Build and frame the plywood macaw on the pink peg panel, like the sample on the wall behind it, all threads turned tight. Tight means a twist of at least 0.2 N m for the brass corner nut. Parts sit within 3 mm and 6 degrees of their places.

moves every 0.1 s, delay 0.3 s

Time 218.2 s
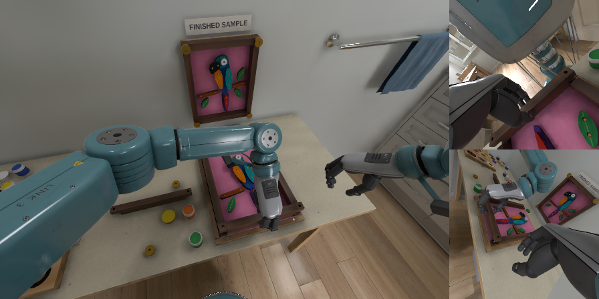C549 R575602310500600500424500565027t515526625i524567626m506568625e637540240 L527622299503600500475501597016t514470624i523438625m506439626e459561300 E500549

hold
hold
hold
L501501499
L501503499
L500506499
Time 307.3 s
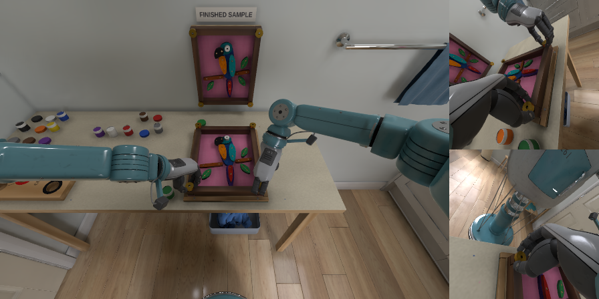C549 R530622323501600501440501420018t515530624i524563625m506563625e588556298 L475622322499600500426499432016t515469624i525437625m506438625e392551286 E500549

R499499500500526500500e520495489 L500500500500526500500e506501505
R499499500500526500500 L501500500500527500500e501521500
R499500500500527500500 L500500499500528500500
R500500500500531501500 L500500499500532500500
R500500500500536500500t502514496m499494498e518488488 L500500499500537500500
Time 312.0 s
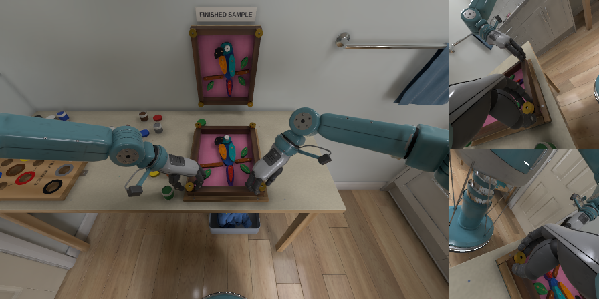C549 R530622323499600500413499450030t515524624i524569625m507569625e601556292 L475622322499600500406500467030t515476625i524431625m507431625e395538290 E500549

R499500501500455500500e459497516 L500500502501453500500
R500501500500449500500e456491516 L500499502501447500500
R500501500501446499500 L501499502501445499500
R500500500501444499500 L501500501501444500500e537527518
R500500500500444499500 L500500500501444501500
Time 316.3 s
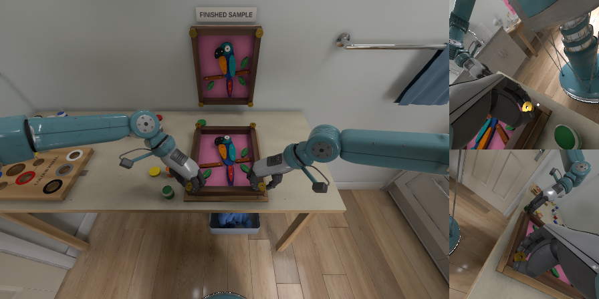C549 R530623323501600501404501526017t515530624i524562625m506562625e612551285 L475622323500600501410500543017t515469624i524437625m506436624e403551294 E500549

R501500500500551500500 L500500499500551501500
R501500500500555500500t503516495m499490496 L500500499501554501500e546497513
R501500500501552500500 L500499498501552501500
R500500500501534499500 L500499499500534501500
hold
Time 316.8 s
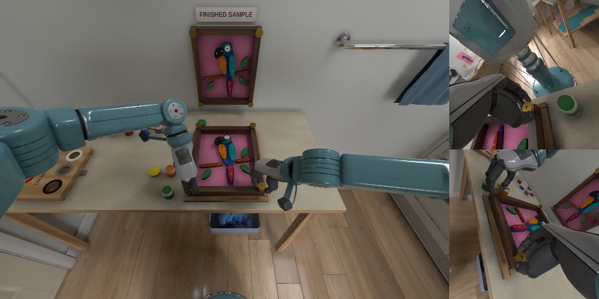C549 R530623322500600500449500586017t513530624i524561625m507563625e612562281 L475623323501600500466501594017t515469624i524437625m506436624e422553301 E500549

hold
R501500500500500500500 L499499499
Rt502513496i499495498m500492497 Lt500487496i499505498m500505498
Rt500504499i500498499m500497499 L499499499501500501500t500495499i500502500m500502500
Rt500499500i500501500m500501500 Lt500501500i500499500m500499500
Rt500499500i500501500m500502500 Lt500501500i500498500
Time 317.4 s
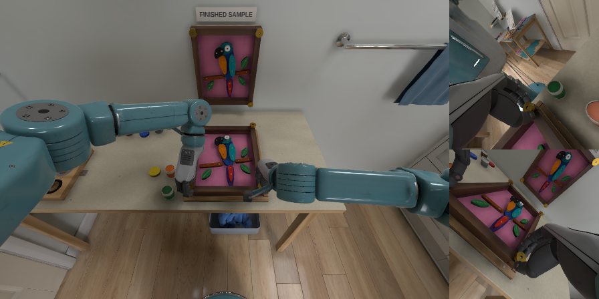C549 R530623323500600500497500600017t514530624i524561625m506562625e603570284 L475622323501600499514501599017t515470624i524437625m506437624e433552304 E500549

Rt500499500i500502500m500502500 Lt500501500i500498500m500498500
R500500500t500498500i500502500m500502500 Lt500501500i500497500m500497500
Rt500496500i500504500m500504500 Lt500502500i500497500m500497500
Lt500503499i500497500
Rt500498500i500503500m500503500 Lt500502500
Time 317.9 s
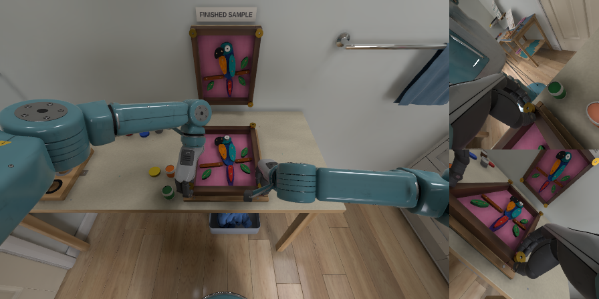C549 R530623323500600500497500600022t514528624i524563625m506565625e603570284 L475622323501600500514500599022t515473625i524436625m506436625e433551304 E500549

Rt501500500i500502500 Lm500499500
R500500500500497500500e503495501 L500500500500497500500i500499500m500498500
R500500500500478500500i500501500e516485495 L500500500500478500500
R500500500499457500500 L500501500500457500500i500499500m500499501e469501494
R500500499499447500500 L500501500500448500500
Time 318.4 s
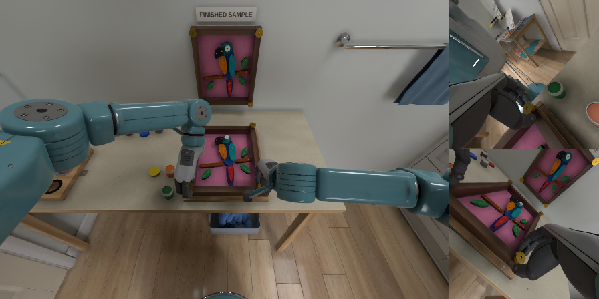C549 R530623323500600500497500600029t514524624i524568625m506569626e603570284 L475622323500600500514500599028t515476624i524432625m506433625e433551304 E500549

R500500499500447500500 L500500500500448500500
R500500500500452501500 L500500500500452499500e457499485
R500499501500458501500 L500500500500457499500
R500499501500462501500m501500500 L500499500500461499500
R500500501500463500500 L499500500500463499500e470493485
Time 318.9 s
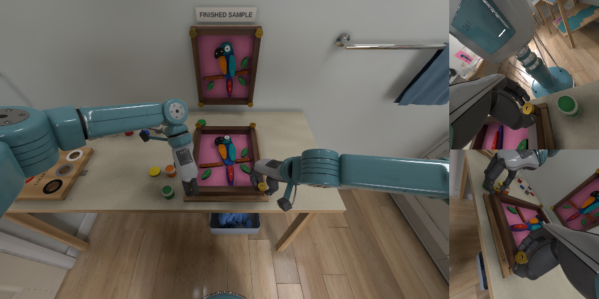C549 R530623322501600500434501575030t515525624i524569625m506569626e613559281 L475623323499600501448499586030t515476625i524431625m506431626e417552300 E500549

R500500501500462500500 L499500500500463500500
R499499500500461501500e485515509 L500500500499462500500
R499499499499462501500 L500500500500463499500
R500500499499466500500 L500500500500467499500
R500500500500469500500 L500500500500470500500
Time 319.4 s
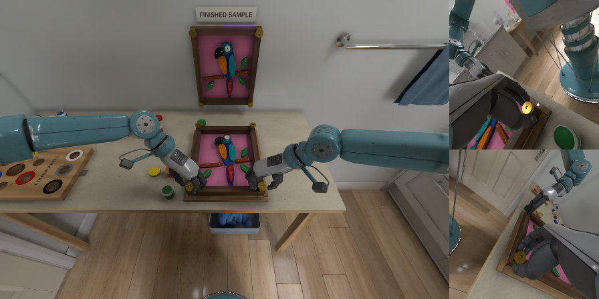C549 R530623323501600501401501513029t515525624i524569625m507569625e611551286 L475623323499600501404499529030t515476625i524431625m506431626e400549293 E500549

R499500500500471500500 L500500500500471500500
R500500500501473500500 L501500499499472500500e494496496
R500500500501473500500 L500500499499473499500
R500500500500468499500 L500501500500468500500
R499500500500461499500e465497517 L500500501500460500500
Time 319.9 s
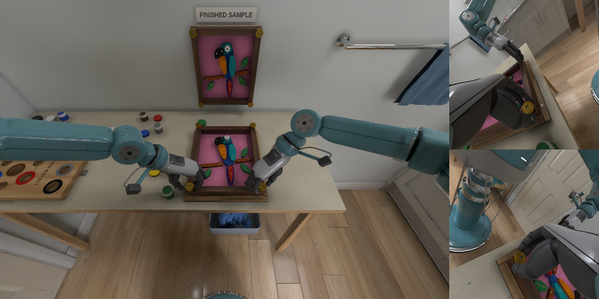C549 R530623323500600500411500454029t515525624i524569625m507569625e601557292 L475623323499600501404499471030t515476625i524431625m506431626e395541289 E500549

R500501500500454500500 L500499502501452500500
R500500501500448500500e455491516 L500499502501447500500e516530506
R500500500500445499500 L501499501501445500500
R500500501501444499500e461490510 L500500501501444500500e538526518
R500501500501444499500 L500501500501444500500
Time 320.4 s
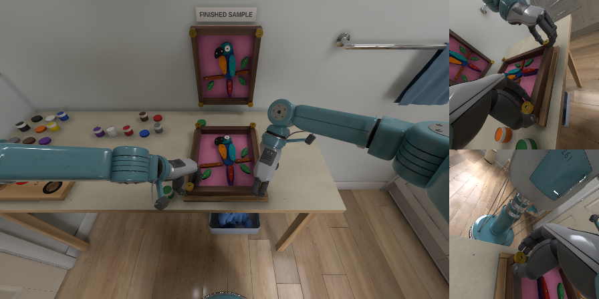C549 R530623323499600500457500410029t515525624i524569625m507569625e585557299 L475623322499600499442499419030t515476625i524431625m506431626e393553286 E500549

R500500500501446500500 L500500500500445501500
R500500500500463500500 L501500499500462501500e534516509
L501500499500484501500
R500500500500497500500
hold
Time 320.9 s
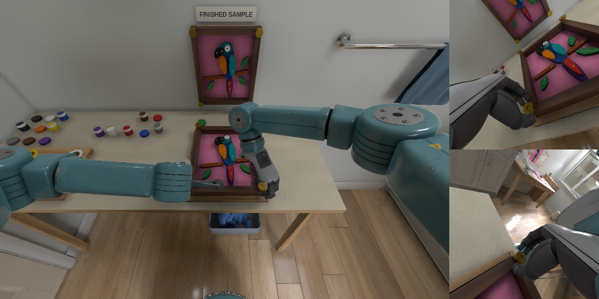C549 R530623323500600500553501415029t515525624i524569625m507569625e567553304 L475622323501600500537500407030t515476625i524431625m506431626e411567293 E500549

hold
Rt500501500i500499500m500498500 Lt500497500i500501500m500502500
Rt500504500i500496500m500495500 Lt500494500i500504500m500505500
Rm500495500 Lt500494500m500506500
Rt500504500i500496500m500495500 Lt500494500i500504500m500506500
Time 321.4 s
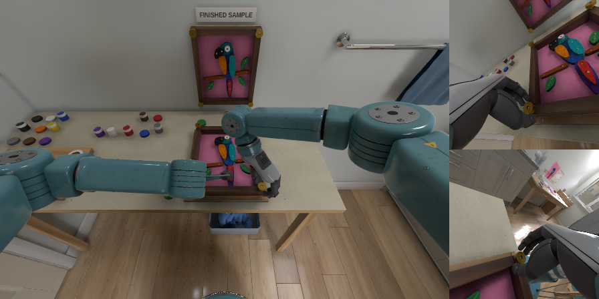C549 R530623323500600500565500424029t515525624i524569625m507569625e566553304 L475623323500600500550500413030t515476625i524431625m506431626e415568294 E500549

Rt500503500i500496500m500496499 Lt500500499i500504500
Rt500499500i500496500m500500499 Li500504500m500501499
Rt500504499i499499500m499497499 Lt501492498i500501499m500504498
Rt501511497i499497499m499493498 Lt502484496i499503498m500506497
R499500500500502500500t501512497 L500500500500501500500t502482496i499504499m500507498
R499500500500518500500t501512497i499495498m500493497e503501500 L500500501500518500500t502485496i499505499
R500500500500539500500 L500500501500540500500m500507497
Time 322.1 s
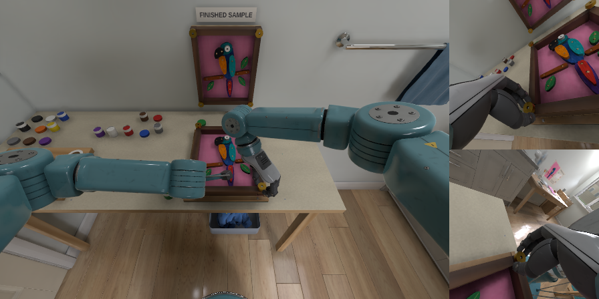C549 R530623323500600500565500424021t515528624i524563625m507564625e566553304 L475623323500600500550500413020t515472624i524437625m506437625e415568294 E500549

R500500500500552500500i499494498m500494498 L500500501500552500500t502484495i499506498m500507497e457476486
R500500500500556500500 L501500500500556500500t501482495i499507498m500507497
R500500500500556500500e538504492 L501500500500557500500t501482494e462472483
R500500500500555501500 L501500499499556499500
R500500500500551501500 L501501499499552499500t500483495
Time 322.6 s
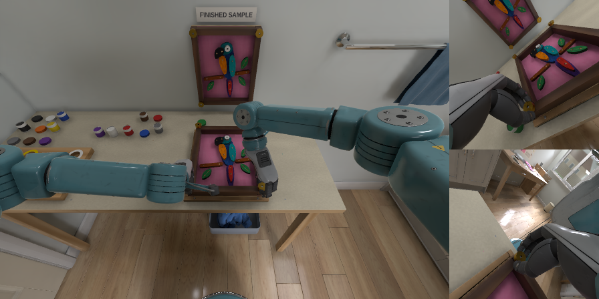C549 R530623323500600501523501403018t515530624i524563625m506562625e571554303 L475623323500600500506500400017t516470624i524436625m506439625e404562291 E500549

R500500500500546501500e540501484 L501501498499547499500m499508497e496467503
R500500500499539500500 L501500498500539499500
R500500500499531500500 L501500498500531499500
R500500500500527500500 L501500499500527500500
R500500500500526501500 L501500499500526500500t502485496e508500506
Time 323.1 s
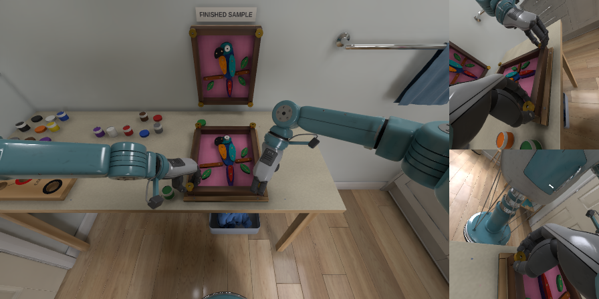C549 R530623323500600501434501425018t515530624i524563625m506562625e592556297 L474623323499600500422499438017t515469624i524436625m506438625e392547286 E500549

R500500500500526501500 L501500499500527500500e500521499
R500500500500527500500 L500500498499528500500t501486496i499507498m500507497
R500500500500531500500e518490489 L500500498499532500500
R500500500500536500500 L501500498499537500500t500487496i499506498m501506497
R500500500500538500500t501513497 L501500498500540500500
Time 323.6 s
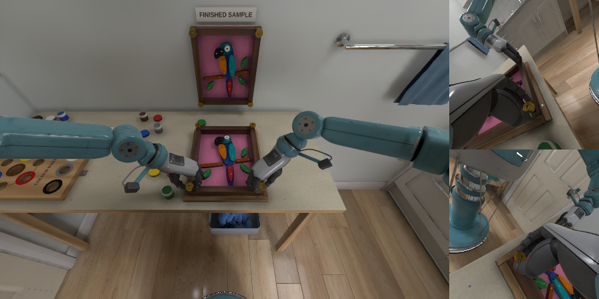C549 R530623323500600500405500469018t515530624i524563625m506562625e604556290 L475622323500600501401500484017t515469624i524436625m505438625e395542289 E500549

R500500499500538500500t501515496i499494499m500494498e513499489 L500500498500539500500t500488496
R500500499500537500500t501517495i499493498m500493497 L500500497500538501500t501487496
R500500499500538501500i498492498m500492497 L500500497500539501500
R500501500500541500500 L499500498500542501500t502484495i499507498m499508497
R500500500500547500500t503516495 L499500498500547501500t502483495e542499516
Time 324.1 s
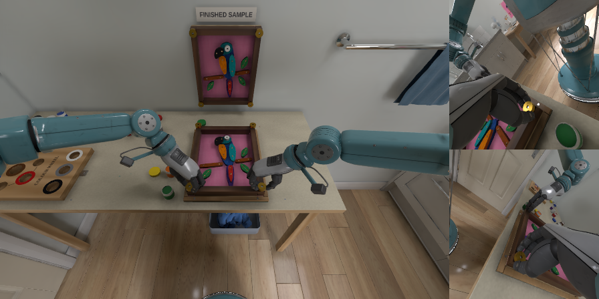C549 R530623323501600500405501530017t515530624i524563625m506562625e613551284 L475622323501600501411501546017t514469624i523436625m507438625e404551294 E500549

R500500501500552500500 L499500498500551501500
R500500501500555500500 L499500498500555502500
R500500500501548500500 L498499498500548502500e537496508
R500500500501528500500 L498499499500527502500m500506498
R500500500500510499500 L498499499500509502500
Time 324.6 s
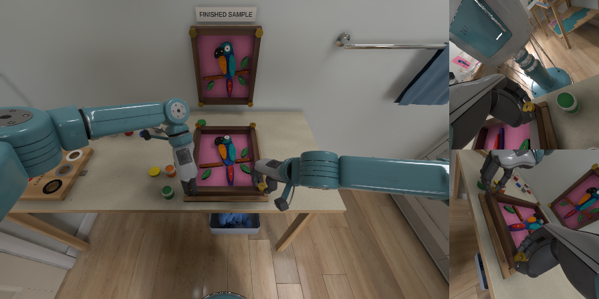C549 R530623322500600500454500589017t513530624i524563625m507562626e611562282 L475623323502600501471500596017t514469624i523436625m506439625e423553302 E500549

Rt503511497i499495498m499494498 Lt501484495i500506498
Rt503510497m499495498
Rt502506499i500497499m500497499 Lt500491497i500503499m500503498
Rt500501500i500499500m501500500 Lt500498500i499500500m500501500
Rt499500500i500501500m501501500 Lt500501500i499499500m500499500
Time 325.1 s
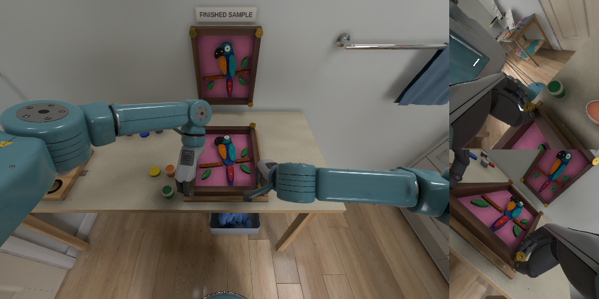C549 R530623323500600500497500600018t514530624i524563625m506562626e603570285 L475623323501600500514500599017t515470624i523437625m506439625e433552304 E500549

Rt499499500i499502500m500502500 Lt500501500i499498500m500498500
R500500500t499499500m500502500 Lt500501500i500497500m500498500
Rt499498500i500502500m500503500 Lt500501500i500497500m500497500
Rt500496500i500504500m500506500 Lt501504499i500496500m500494500
hold
Rt501498500m500503500 Li501499501m501496500
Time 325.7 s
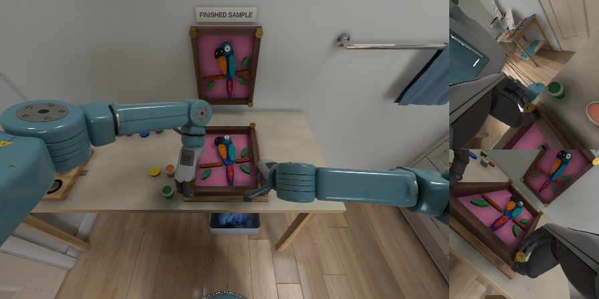C549 R530623323500600500497500600022t514528624i523565625m507564626e603570285 L475622323500600500515500599022t514473625i523435625m506437625e433552304 E500549

Lt500501500
R500500500500492500500 L500501500500492500500t500499500i501500500
R500500500500471500500 L500501500500471500500
R500500500500453500500 L500500500500453500500e464502493
R500500499500447500500e526470491 L500500500500447499500
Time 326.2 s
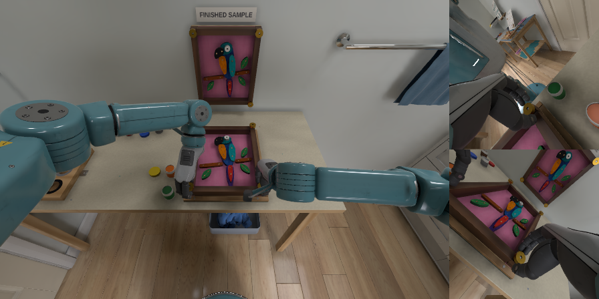C549 R530623323500600500497500600030t514524624i523569625m507570626e603570285 L475622323500600500515500599031t515477624i524431626m506431625e433552304 E500549

R500500499499448500500 L500499500500449499500
R500500500499454501500 L500499500500454500500
R500500501500459501500 L500500500500459500500e464497484
R501499501500462501500 L500500500500462499500
R500499501500463500500 L499500500500463499500
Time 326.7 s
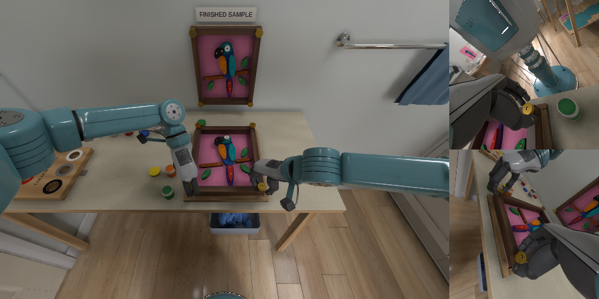C549 R530623322502600500430501571030t515524624i523569625m507569625e614558281 L475622322500600500443500582030t515476624i524431625m507431625e416553300 E500549

R499500501500462500500e488508509 L499500500500463500500e474490485
R499500500500461501500 L500500500500462500500
R500500499499463501500 L501500500500464500500
R499499499500467500500 L500500500500467499500e489482494
R499499499500469500500 L500500500500469499500e493484496
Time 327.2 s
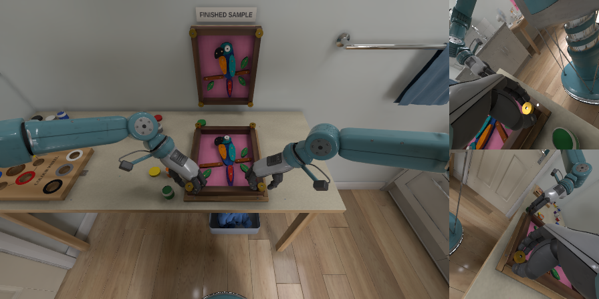C549 R530623323501600501400501509030t515524624i523569625m507569626e610552286 L475623323499600500403499525030t515476624i524431625m507431625e399550292 E500549

R500500500500470500500 L500499500500470500500
R500500500500471500500 L501500499499471500500
R500500500500469500500 L500500500500469500500
R500500501501464499500 L500500500500464500500
R500501500501458499500 L500500501501457500500
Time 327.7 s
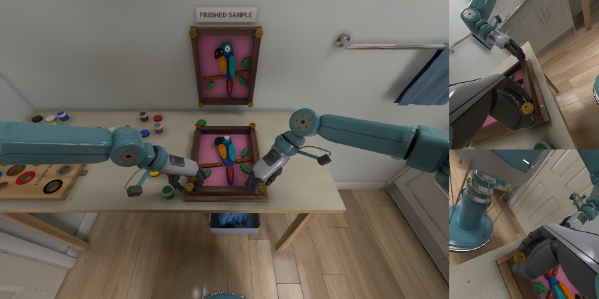C549 R530623323500600500413500450030t515524624i523569625m507569626e600557292 L475623323499600500406499466030t515476624i524431625m507431625e394543288 E500549

R500501500500452499500e458493517 L500500502501450499500
R500500500500447500500 L500499502501446499500
R500499501500445500500e459490512 L500499502501444500500e533527516
R500500500500444499500 L501500501501444501500
R500500500501444499500 L501500500500444501500e547525517
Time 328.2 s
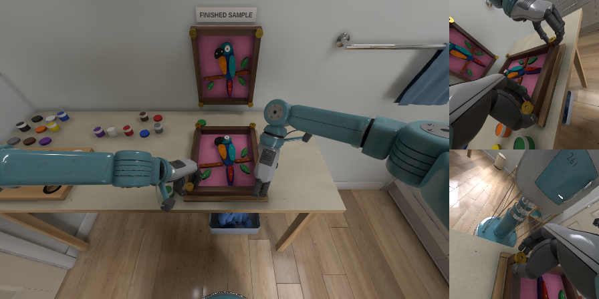C549 R530623323500600500466500406030t515524624i523569625m507569626e583557300 L475623322500600499450499413030t515476624i524431625m507431625e393555286 E500549

R500500500500453500500 L500500499500452500500
R500500500500474500500 L501500499500473501500
hold
R499500500500499500500
hold
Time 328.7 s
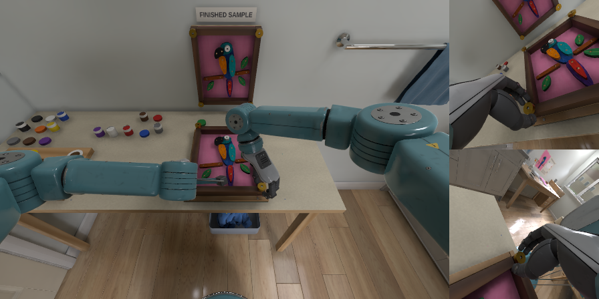C549 R530623323500600500559500419030t515524624i523569625m507569626e567553304 L475622323501600500544500410030t515476624i524431625m507431625e412569293 E500549

R500500500
Rt500505500i500496500m500495500 Lt500497500i500503500m500505500
Rt500506500m500494500 Lt500496500i500504500
Ri500496500m500494500 Lm500505500
Rt500502500i500496500m500495499 Lt500497500i500504500m500505499
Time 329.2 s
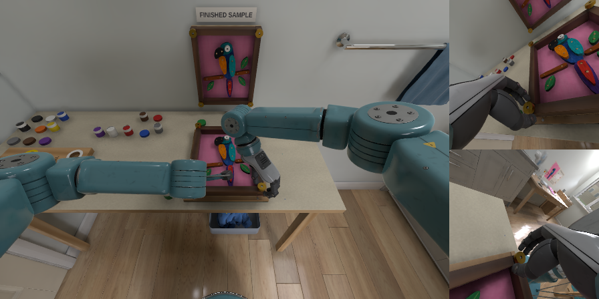C549 R530623323500600500565500424030t515524624i523569625m507569626e566552304 L475623323500600500550500413030t515476624i524431625m507431625e415570293 E500549

Rt500500499i500496500m500499499 Lt500497500i500504500m500504499
Rt501505499i500499500m500497499 Lt500497500i500502500m500501500
Rt501511497i500498499m500495498 L500500500t500499500i499501500m500501500
Rt502514496i499496498m499493497 Lt501492498i499504499m500505498
Lt501485496i498507498m499508497
Rt501513497i499495499 Lt501483494i499508497m499509496
R500500500500509500500m500494498 L500500500500508500500t501483494i499509497m499509496
R500500500501529500500e509503499 L500500500500529500500t502483495e475485495
